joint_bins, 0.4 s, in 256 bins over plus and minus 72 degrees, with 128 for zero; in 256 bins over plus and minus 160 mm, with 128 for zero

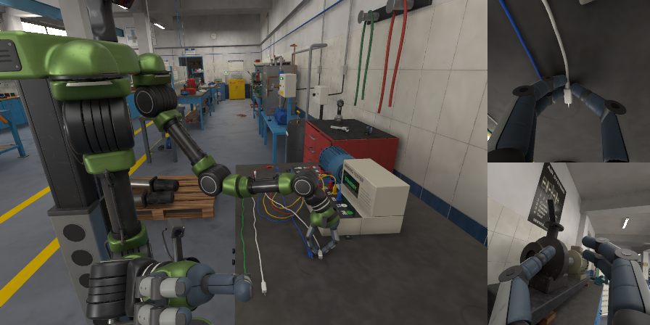R joints 70 -8 136 79 -49 0, 339 -611 1339, 43 -69 58, -90 -35 26, 40, tips 0 -29 145, 12 28 147, -12 28 146. L joints -29 34 71 1 -65 -171, 640 -109 957, -7 -10 -99, 93 -38 -3, 6, tips 0 11 143, 12 -11 145, -12 -13 146. Torso joints 682. Base. Camera 364 -784 1531, 4 94 -35, 100 -5 -3

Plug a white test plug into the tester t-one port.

128 128 128 128 128 128 82 128 128 128 128 128 128 128 128 128 128 128 128 127 127 129 59 128 137 130 128 119 130 128 121 130 128 128 128 128
